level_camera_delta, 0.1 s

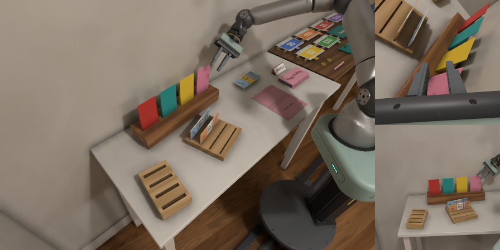R 117 512 824, -53 62 -58, -81 -57 13, 26. Base. Camera 726, 0 73 69, 100 1 0

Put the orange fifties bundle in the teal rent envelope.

R505516482527470521500 B500500500
